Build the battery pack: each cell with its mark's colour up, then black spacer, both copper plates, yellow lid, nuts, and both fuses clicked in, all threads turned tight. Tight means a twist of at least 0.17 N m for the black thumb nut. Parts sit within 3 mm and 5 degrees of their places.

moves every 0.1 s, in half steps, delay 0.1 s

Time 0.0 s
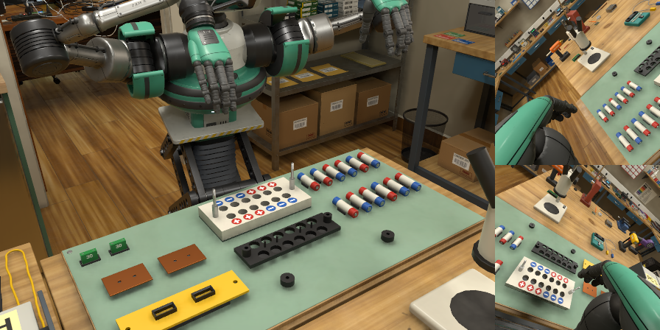C529 R488587484501600500539499408096t515488623i521606624m504606625r487607622l472604602e397564493 L575574523500600500462500593096t515512623i521394624m504394625r487393622l472396602e600573609

hold
B501496502
B504485507
B508470513
B511457519
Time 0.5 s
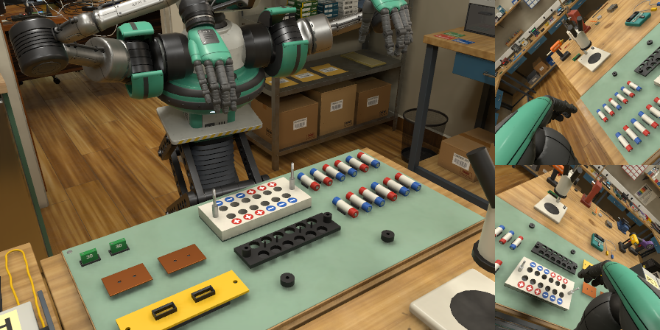C529 R487587482500600499541499409096t515488623i521606624m504606625r487607622l472604602e394564488 L573574523500600499460500592096t515512623i521394624m504394625r487393622l472396602e595573607

B514448523
B516443525
B516442526
B515446525
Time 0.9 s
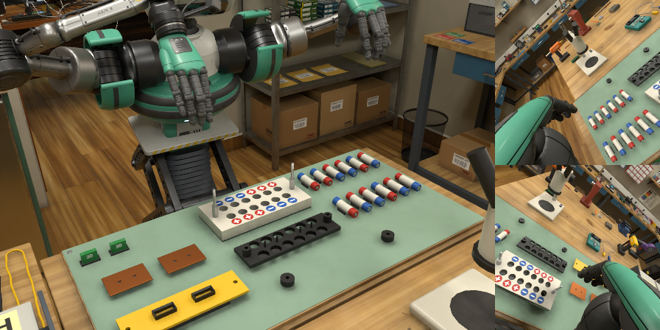C529 R474587466501600500547499412096t515488623i521606624m504606625r487607622l472604602e383564468 L556574513500600500454500589096t515512623i521394624m504394625r487393622l472396602e574573601

B512454521
L503500503 B509465516
B505479509
hold
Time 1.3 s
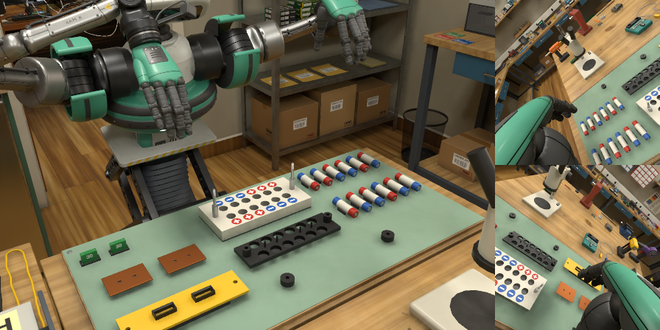C529 R467588456501600500551500414096t515488623i521606624m504606625r487607622l472604602e376564453 L547574507501600500450500586096t515512623i521394624m504394625r487393622l472396602e561573596

hold
hold
hold
hold
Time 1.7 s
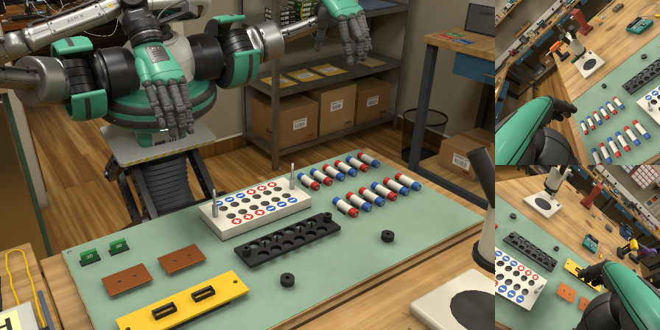C529 R468587458500600500551499414096t515488623i521606624m504606625r487607622l472604602e376564454 L548574509500600500450500586096t515512623i521394624m504394625r487393622l472396602e561573596

hold
hold
hold
hold
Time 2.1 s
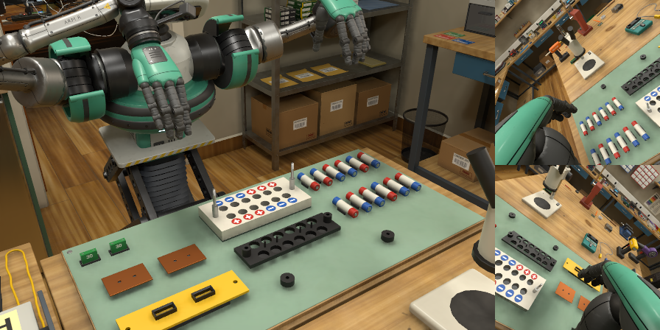C529 R468587457501600500551499414096t515488623i521606624m504606625r487607622l472604602e376564453 L548574508500600500450500586096t515512623i521394624m504394625r487393622l472396602e561573596

hold
hold
Li499500500m500504500
Li498500500m500524497r500516501l500505502
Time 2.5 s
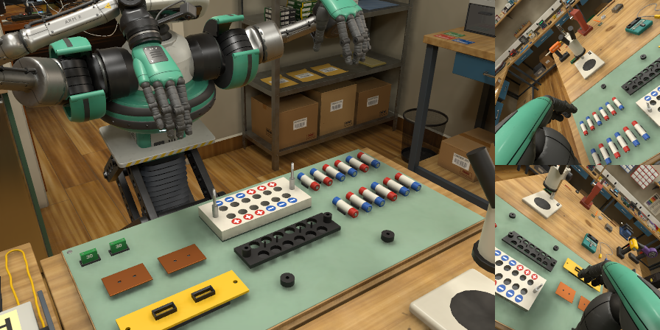C529 R468588457501600500551499414096t515488623i521606624m504606625r487607622l472604602e376564453 L548574508500600500450500586096t515512623i521394624m504395625r487393622l472396602e561573596

Li496500500m501550480r500543492l502529507
Li495500500m502554456r502562465l506558491
Lm502534457r503547448l507558463
Lm501512474l505532455
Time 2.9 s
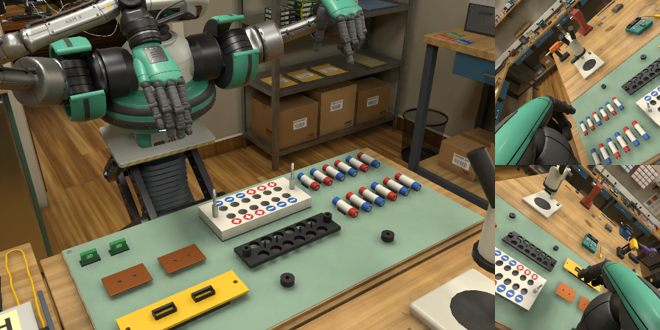C529 R468588457501600500551499414096t515488623i521606624m504606625r487607622l472604602e376564453 L548574508500600500450500586073t515512623i516395624m506454586r489457589l478455593e561573596

Ll501507470
Lm500501495l500499487
R501500498 L500500500t500499500i500502500r500500495
R504504466 L506514496499510493500t500493501i500507501
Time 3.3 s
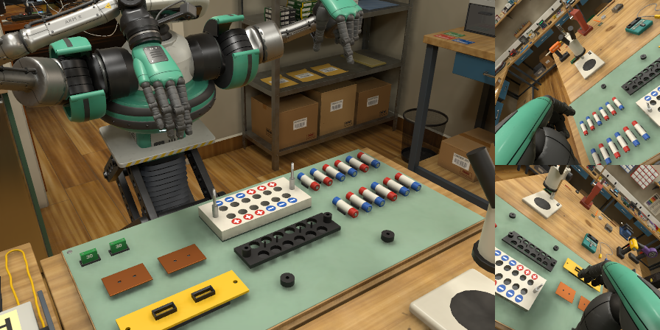C529 R468588457501600500551499414096t515488623i521606624m504606625r487607622l472604602e376564453 L548574508500600500450500586070t515512623i515398625m506456575r490460569l479461561e561573596

R508510426500498500500 L517532493496522485500t500488501i500512500l500500499
R510512400 L523542489496528482500t500485501i500508499
R512510396500498500500 L524544487496528482500t500487500
R512508396e503512495 L523544489495528479500t500487500i500506499
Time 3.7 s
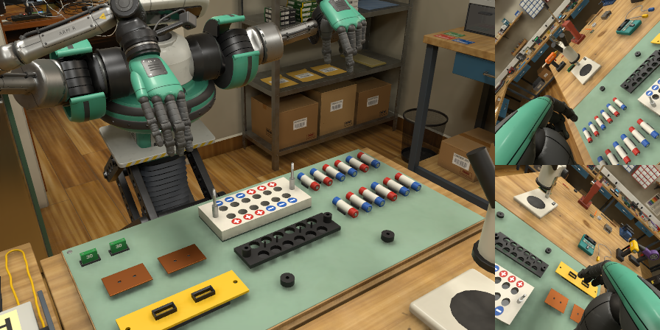C529 R470590438500600500552500415096t515488623i521606624m504606625r487607622l472604602e375569452 L552582506512599496466507594048t515496624i515410625m506456575r490460566l479461560e561580601

R511508398498498499500 L522542491495528479500t500487500i500511500
R511514402 L521542493494528481500t500488500i500513500
R510526409 L522544491494528481500t500490500i500512500
R507522436 L525542490495530479500t500491500i500512500
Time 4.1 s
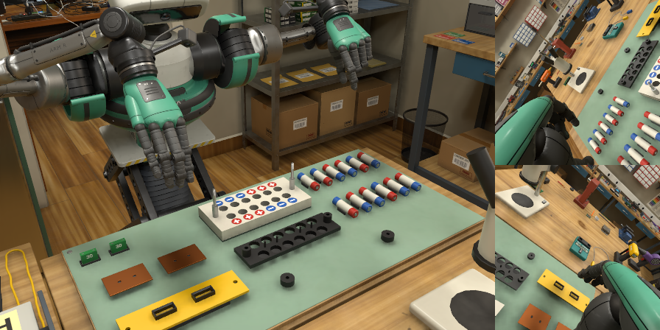C529 R472593418500600500553500415096t515488623i521606624m504606625r487607622l472604602e378571450 L558591504524596488488515598027t515482624i515424625m506456574r490460566l479461560e558586607

L522542491496530480500t500492500i500511500
R501498498 L521540493496528482500t500493500i500504500
L521540493494528481500t500497500i500504500
L523540494495528479500
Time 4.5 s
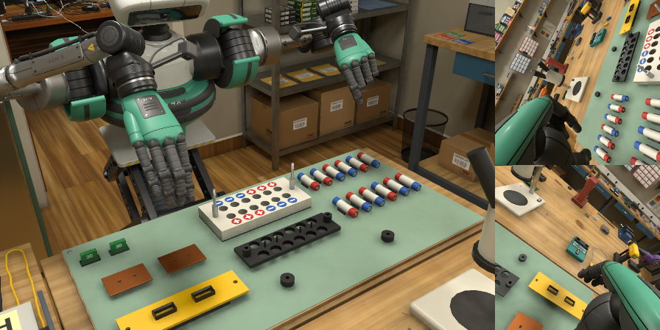C529 R473594415501600500553499415096t515488623i521606624m504606625r487607622l472604602e379572450 L563600501534592479512518598014t515473624i516432625m506457574r490460566l479461560e556591613

L524540492495528479500t501485496i502517496m500500498r500499499l500499498
L522540491494530481500t500497499i500503499m500500499r500499500l500500499e487524513
L521540493494530481500t500501501i499497501m500500501
L523540494495528479500m500500501r500500501l500500501
